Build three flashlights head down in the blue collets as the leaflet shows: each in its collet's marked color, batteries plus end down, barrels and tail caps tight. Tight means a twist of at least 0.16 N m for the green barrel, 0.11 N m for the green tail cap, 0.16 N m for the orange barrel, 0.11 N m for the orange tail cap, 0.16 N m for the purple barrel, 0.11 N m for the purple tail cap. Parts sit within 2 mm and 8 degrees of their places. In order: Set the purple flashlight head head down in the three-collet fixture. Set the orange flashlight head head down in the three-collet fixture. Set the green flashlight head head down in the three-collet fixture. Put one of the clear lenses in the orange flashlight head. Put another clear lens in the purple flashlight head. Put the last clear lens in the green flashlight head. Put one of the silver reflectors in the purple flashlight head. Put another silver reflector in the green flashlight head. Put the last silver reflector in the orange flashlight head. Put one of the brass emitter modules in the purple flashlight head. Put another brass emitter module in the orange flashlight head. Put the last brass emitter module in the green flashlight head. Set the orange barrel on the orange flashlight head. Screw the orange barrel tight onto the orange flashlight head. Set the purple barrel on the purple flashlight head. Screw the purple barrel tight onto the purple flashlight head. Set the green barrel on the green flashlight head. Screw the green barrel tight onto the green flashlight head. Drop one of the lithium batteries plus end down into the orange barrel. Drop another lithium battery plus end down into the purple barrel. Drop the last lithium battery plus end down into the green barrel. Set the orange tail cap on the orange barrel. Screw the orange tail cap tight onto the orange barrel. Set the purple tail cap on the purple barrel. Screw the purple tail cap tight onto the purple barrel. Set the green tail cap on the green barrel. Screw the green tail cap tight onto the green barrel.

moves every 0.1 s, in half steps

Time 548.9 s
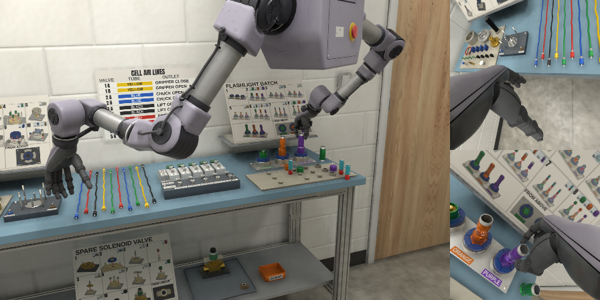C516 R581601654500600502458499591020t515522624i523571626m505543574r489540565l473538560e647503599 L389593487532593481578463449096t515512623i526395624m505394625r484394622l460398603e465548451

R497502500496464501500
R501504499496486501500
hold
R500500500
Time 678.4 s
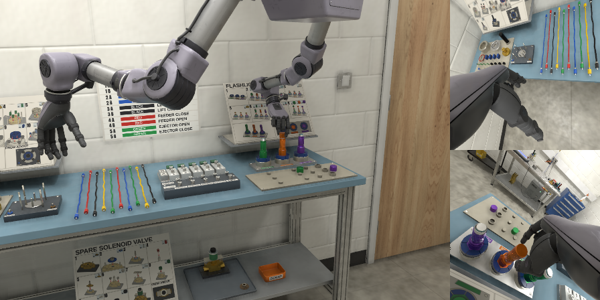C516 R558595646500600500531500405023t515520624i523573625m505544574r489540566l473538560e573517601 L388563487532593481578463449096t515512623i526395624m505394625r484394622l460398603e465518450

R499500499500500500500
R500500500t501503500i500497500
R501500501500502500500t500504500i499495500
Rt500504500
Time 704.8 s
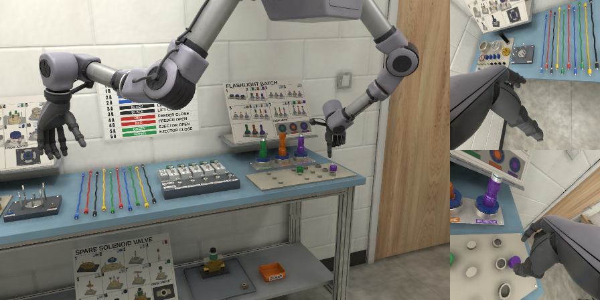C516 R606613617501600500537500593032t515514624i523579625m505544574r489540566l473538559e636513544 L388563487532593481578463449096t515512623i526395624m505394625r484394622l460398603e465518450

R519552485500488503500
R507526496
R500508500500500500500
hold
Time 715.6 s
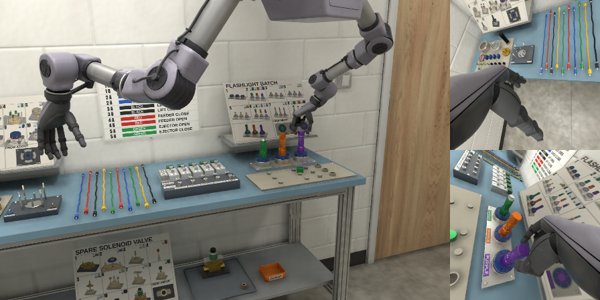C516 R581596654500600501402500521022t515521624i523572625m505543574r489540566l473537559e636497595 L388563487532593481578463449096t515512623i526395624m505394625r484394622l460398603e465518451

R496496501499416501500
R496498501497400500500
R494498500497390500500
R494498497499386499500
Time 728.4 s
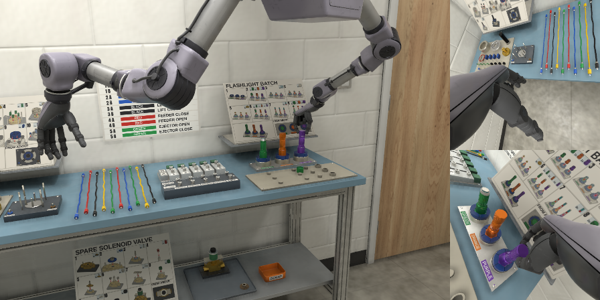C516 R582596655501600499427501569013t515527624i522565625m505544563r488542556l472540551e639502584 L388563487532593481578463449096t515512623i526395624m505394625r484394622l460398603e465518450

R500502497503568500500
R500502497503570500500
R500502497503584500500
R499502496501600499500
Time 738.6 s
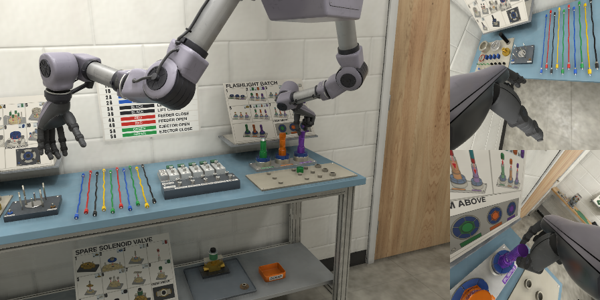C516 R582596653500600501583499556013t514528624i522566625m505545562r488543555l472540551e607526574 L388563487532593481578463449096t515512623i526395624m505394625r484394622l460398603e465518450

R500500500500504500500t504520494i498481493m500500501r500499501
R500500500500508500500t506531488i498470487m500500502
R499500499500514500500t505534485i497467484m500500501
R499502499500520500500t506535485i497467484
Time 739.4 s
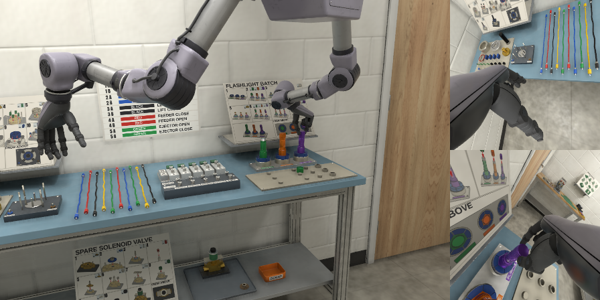C516 R582596653501600500595499532011t513529624i522565625m505545563r488543556l472540551e601527577 L388563487532593481578463449096t515512623i526395624m505394625r484394622l460398603e465518450

R499502499500528500500
R500502500500528500500
R500500500499528501500
R499500499500528500500
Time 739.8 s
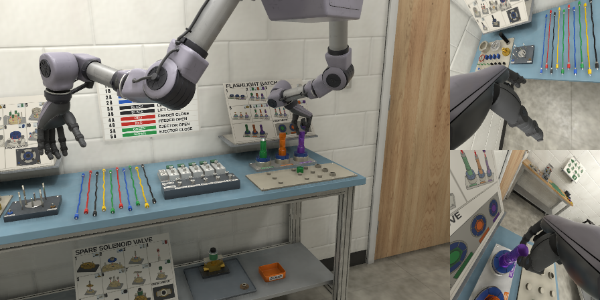C516 R582596653500600500599500515011t513529624i522565625m505545563r488543556l472540551e597527581 L388563487532593481578463449096t515512623i526395624m505394625r484394622l460398603e465518450

R499502499500528500500
R497502500499528499500
R500500500499528499500
R499500499500528500500
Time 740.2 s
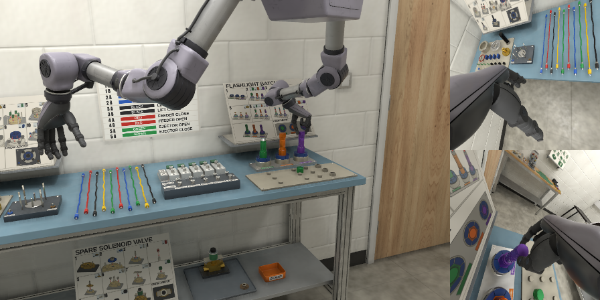C516 R581596653501600500600499495011t513529624i522565625m505545563r488543556l472540551e593526584 L388563487532593481578463449096t515512623i526395624m505394625r484394622l460398603e465518450

R499500499500528500500
R497500500499528501500
R499502499500528500500t510534485i498466483r500501499
R500500500500528500500
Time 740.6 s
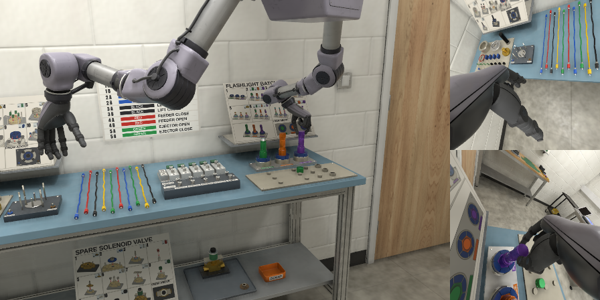C516 R581596652501600501596500473011t514529624i522565625m505545563r488543556l472540551e590525588 L388563487532593481578463449096t515512623i526395624m505394625r484394622l460398603e465518450

R500500500500528500500
R499500501500528500500
R497500500500530500500
R497500500499530501500
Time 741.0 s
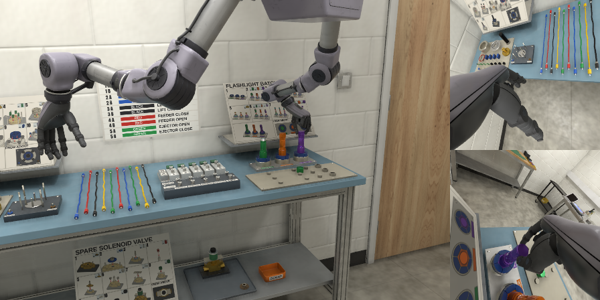C516 R581596652500600501589500455011t514529624i522565625m505545563r488543555l472540551e588523592 L388563487532593481578463449096t515512623i526395624m505394625r484394622l460398603e465518450

R500500500499528501500
R500500500500522500500
R500500500500514500500
R499500499500510500500
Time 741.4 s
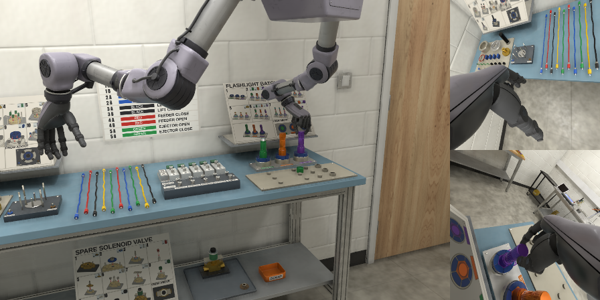C516 R581596652500600500582500443011t513529624i522565625m505545563r488543555l472540551e586521595 L388563487532593481578463449096t515512623i526395624m505394625r484394622l460398603e465518450

R500500500500510500500
R500500500500510500500
R500500500500510500500
hold
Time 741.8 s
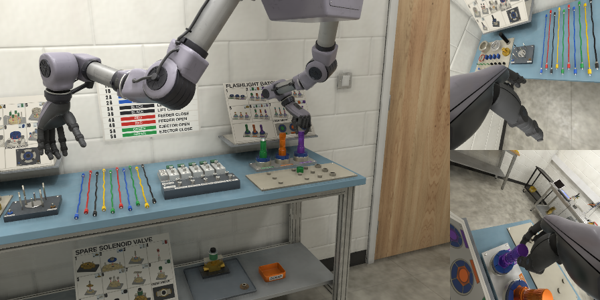C516 R581596653500600501579500438011t512529624i522565625m505545563r488543555l472540551e586521596 L388563487532593481578463449096t515512623i526395624m505394625r484394622l460398603e465518450

Rt512535485
hold
R500500500500500500500
hold
hold
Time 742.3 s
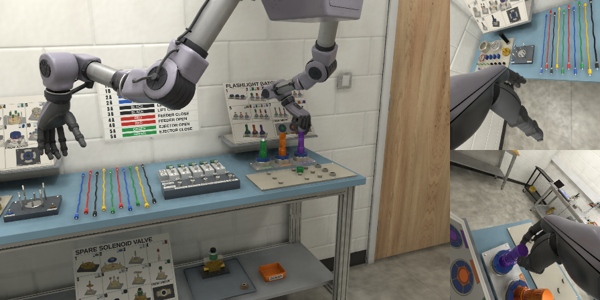C516 R581596653501600501579500439011t513529624i522565625m505545563r488543555l472540551e586521596 L388563487532593481578463449096t515512623i526395624m505394625r484394622l460398603e465518450

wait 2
R500500500500500500500t508522493i498478492
Rt501504499i499496499
Rt500499500i500501500
R500500500500502500500
Rt501500500
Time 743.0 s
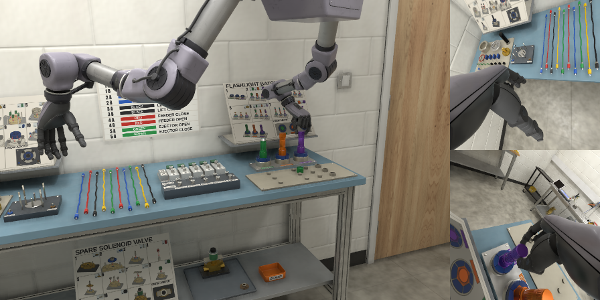C516 R581596653501600501579500438015t512526624i522567625m505545563r488543555l472540551e586521596 L388563487532593481578463449096t515512623i526395624m505394625r484394622l460398603e465518450

R500500500t501500500i500501500
Rt501497500i501504500
R500500503499500501500t502492500i501508500m500499505r500498504l500499503
Rt502493500i501506500m500498507r500497506l501498505
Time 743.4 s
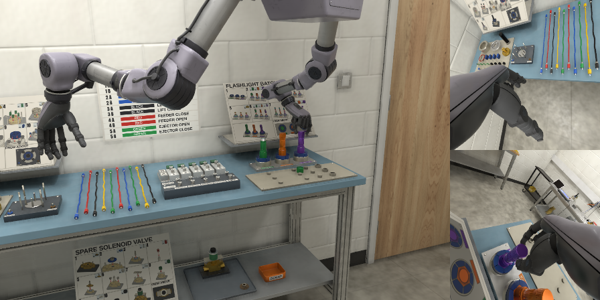C516 R581596653500600500579500438023t514521624i523573625m505544566r488542558l472539553e585520596 L388563487532593481578463449096t515512623i526395624m505394625r484394622l460398603e465518450

Rt501497500i500502500m500498507r500497506l501498506
Ri500499500m500500506r500499506
Ri500498500l500500503
R500498500t500498500i500502500m500501503r500500503l500500502
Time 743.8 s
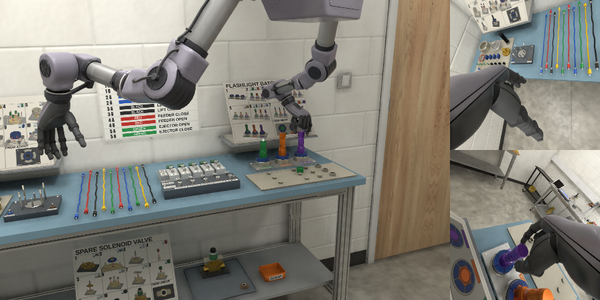C516 R581596653500600500579500438024t515520624i523573625m505543573r489540564l473538558e585520597 L388563487532593481578463449096t515512623i526395624m505394625r484394622l460398603e465518450

R499486496500498500500t500494500i500506500
R498474489500492500500
R494476462500472500500
R488490434500450500500
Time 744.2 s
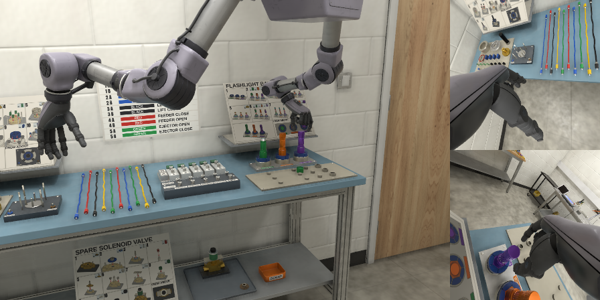C516 R580592650500600500584500445032t515514624i523579625m505544574r489540566l473538559e591522592 L388563487532593481578463449096t515512623i526395624m505394625r484394622l460398603e465518450

R483506412500438500500
R482514407500434500500
R481526406500432500500
R481540409500434500500
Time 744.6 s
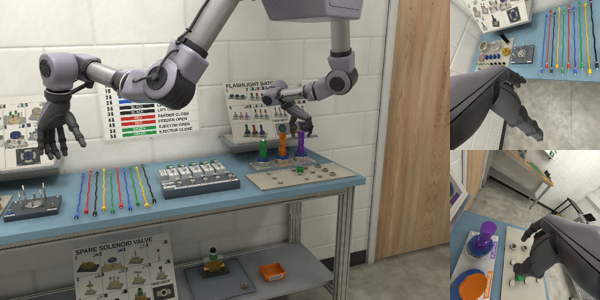C516 R576595630500600500600500494032t515514624i523579625m505544574r489540566l473538559e597530570 L388563487532593481578463449096t515512623i526395624m505394625r484394622l460398603e465518450

R482562419500440500500
R487580433500448500500
R487592442500454500500
R488588449501462501500
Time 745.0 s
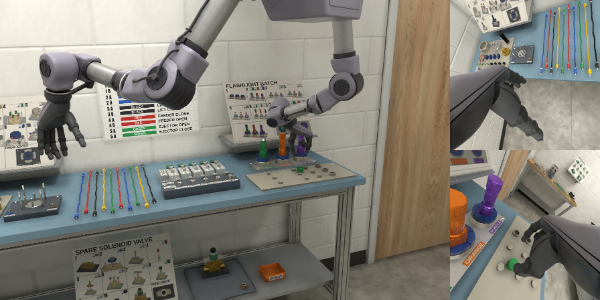C516 R573611616500600499596500529032t515514624i523579625m505544574r489540566l473538559e595532551 L388563487532593481578463449096t515512623i526395624m505394625r484394622l460398603e465518450

R493570466501476501500
R496548481501488501500
R497524494
R499508499501498501500
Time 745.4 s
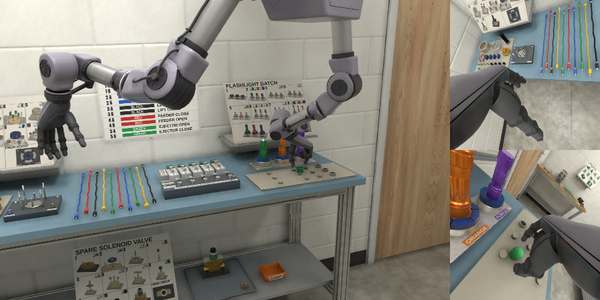C516 R572620612500600500593500537032t515514624i523579625m505544574r489540566l473538559e593533547 L388563487532593481578463449096t515512623i526395624m505394625r484394622l460398603e465518450

hold
hold
R501512501t501503500i500499500
R504522502499500499500t500506500i499496500
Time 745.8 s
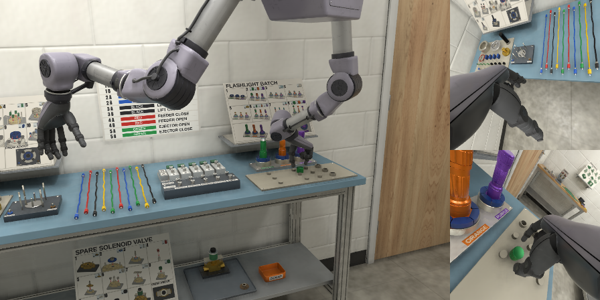C516 R573621613500600500593500537031t515515624i523578625m505544574r489540566l473538559e593533547 L388563487532593481578463449096t515512623i526395624m505394625r484394622l460398603e465518450

R504528502
R501526501t500504500i500495500
R500518500t500504500i499496500
Ri499496500
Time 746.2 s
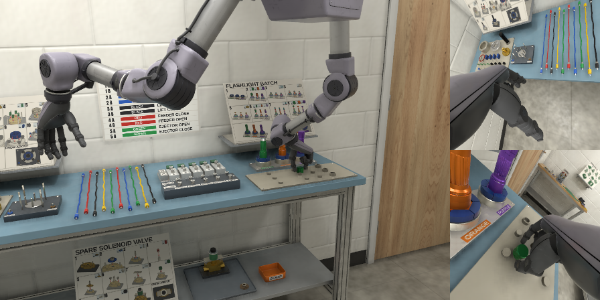C516 R573626613500600500593500537022t515521624i523572625m505544574r489540566l473538559e590533549 L388563487532593481578463449096t515512623i526395624m505394625r484394622l460398603e465518450

Rt500503500i500496500
Rt500504500i499496500
Rt500504500i500496500
Rt500504500i500496500
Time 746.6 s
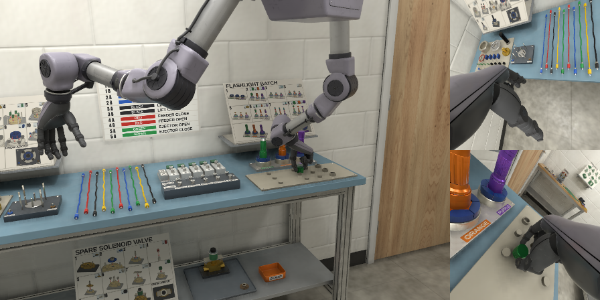C516 R573626613500600500593500537016t515525624i522567625m505544574r489540566l473538559e590533549 L388563487532593481578463449096t515512623i526395624m505394625r484394622l460398603e465518450

Rt500504500i500496500
R500498500t500502500i500498500
R497486503500496500500t501506498i500494498m500500498r500500499l500500499
R494470505500488500500t501510497i499490497m500500497r500500497l500500497
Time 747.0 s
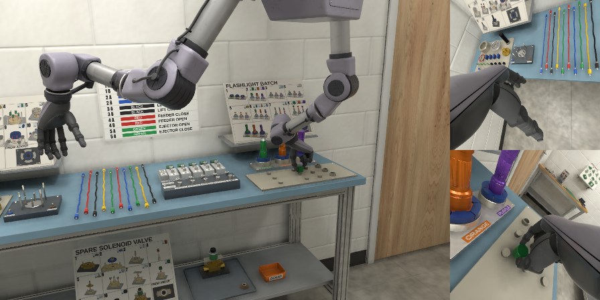C516 R572624613500600500592500539014t515526624i522566625m505544573r489540565l473538559e591533548 L388563487532593481578463449096t515512623i526395624m505394625r484394622l460398603e465518450

R483444514500472500500t501511497i499490497m500500497
R469424523500456500500i499490497m500500497r500500497l500500498
R461410528500444500500m500500497r500500497l500500498
R461408531501438501500t503510498m500500497l500500498
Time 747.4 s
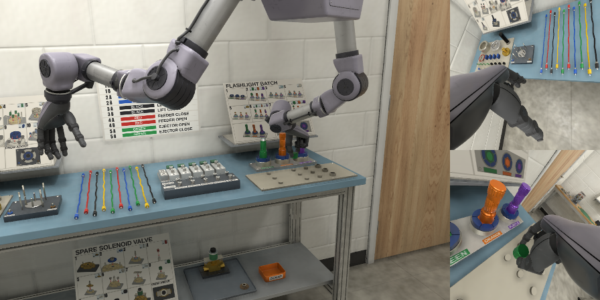C516 R566608617500600499575500566013t514527624i522566625m505544569r489540561l473538555e596532544 L388563487532593481578463449096t515512623i526395624m505394625r484394622l460398603e465518450

R459418533501436501500m500500497r500500497l500500498
R455432534500434500500
R455450534500432500500i499490497m500500497r500501497l500501498
R456464532501434501500
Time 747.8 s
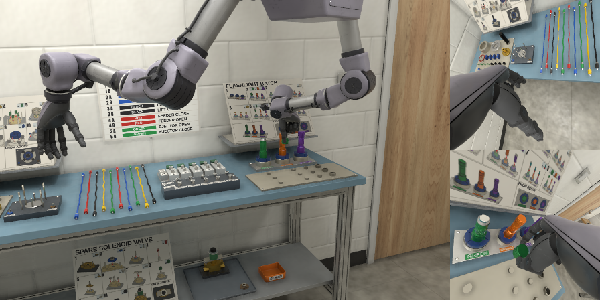C516 R557595624501600499537500593013t515527624i522566625m505544565r488541558l473538553e602531542 L388563487532593481578463449096t515512623i526395624m505394625r484394622l460398603e465518450

R458472531501434501500m500500497l500501498
R456476532501434501500m500501498r500501499
R455482534501434501500
R455486534499432501500m500501499r500502499l500501499
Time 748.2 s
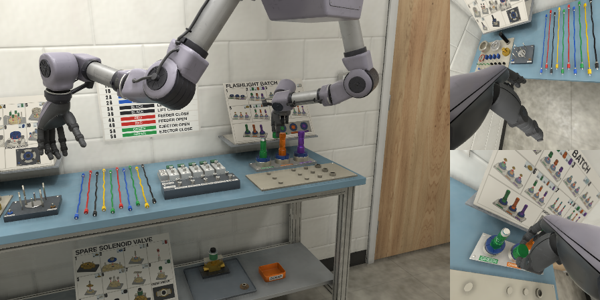C516 R548591631501600500490500600013t515527624i522566625m505545563r488542556l472539552e606530547 L388563487532593481578463449096t515512623i526395624m505394625r484394622l460398603e465518450

R455490534499434501500
R458492534500434503500
R459496533500436503500
R461500531500440500500
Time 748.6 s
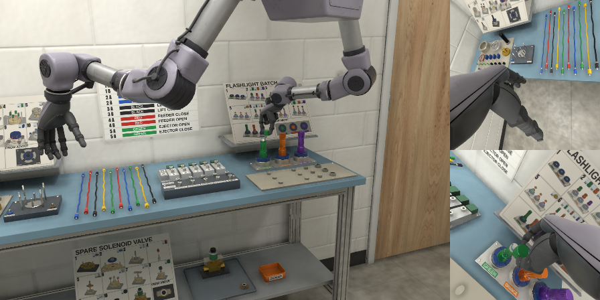C516 R539590637501600500447500585014t515527624i522566625m505545563r488543556l472540551e609529558 L388563487532593481578463449096t515512623i526395624m505394625r484394622l460398603e465518450

R469508523500456500500
R481514512500474503500
R493512504
R499504501
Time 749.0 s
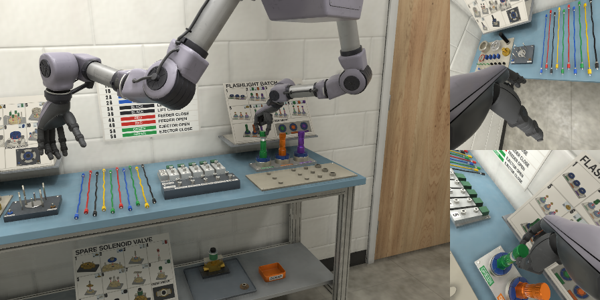C516 R536591640500600501433500575014t515527624i522566625m505545563r488543556l472540551e607529564 L388563487532593481578463449096t515512623i526395624m505394625r484394622l460398603e465518450

hold
hold
R501504499499500499500
R503506500
R503508500
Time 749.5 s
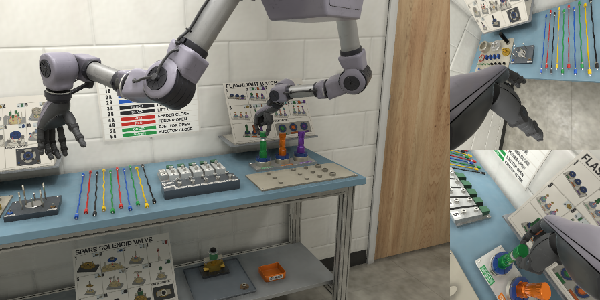C516 R536592640500600500433500575014t515527624i522566625m505545563r488543556l472540551e607529564 L388563487532593481578463449096t515512623i526395624m505394625r484394622l460398603e465518450

R503506500
R500506500
R499506499
R499512499
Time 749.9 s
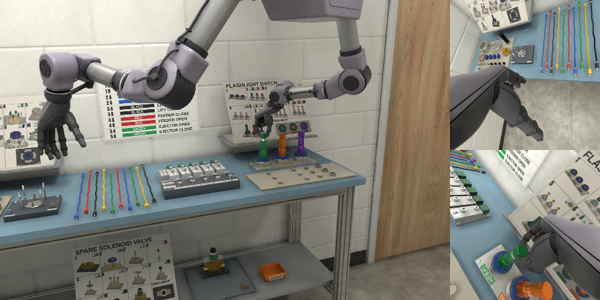C516 R536593640500600500434500575014t515527624i522566625m505545563r488543556l472540551e607529564 L388563487532593481578463449096t515512623i526395624m505394625r484394622l460398603e465518450

R500516500
R500512500
hold
hold
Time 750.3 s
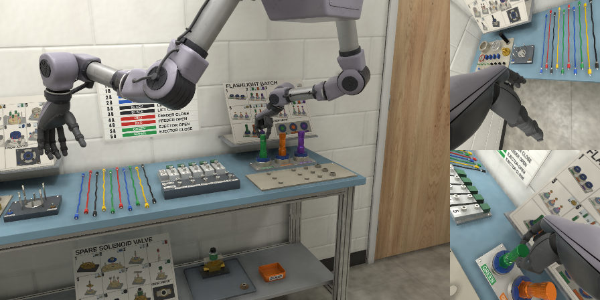C516 R536596640500600500433500575014t515527624i522565625m505545563r488543556l472540551e606529563 L388563487532593481578463449096t515512623i526395624m505394625r484394622l460398603e465518450

hold
R501502501500522500500
R503502500500546500500
R500502497499576499500
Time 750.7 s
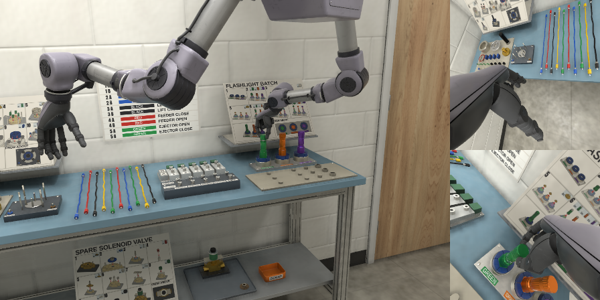C516 R537596640500600499450500587014t514527624i522565625m505545563r488543556l472540551e603530561 L388563487532593481578463449096t515512623i526395624m505394625r484394622l460398603e465518450

R500502497500598497500
R499502496501612499500
R499502496501614499500
R499502496500616497500
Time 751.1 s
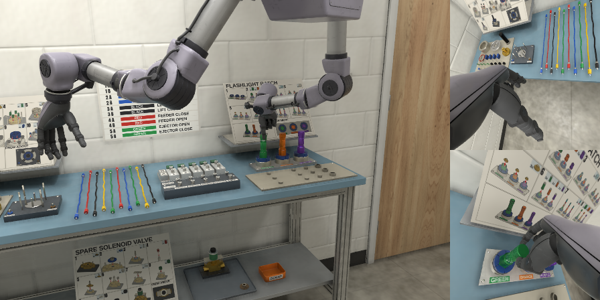C516 R537596639499600499525501597014t514527624i522565625m505545563r488543556l472540551e588533555 L388563487532593481578463449096t515512623i526395624m505394625r484394622l460398603e465518450

R499502496500616497500
R499502496500614497500
R497502497500616497500
R494502497499616496500
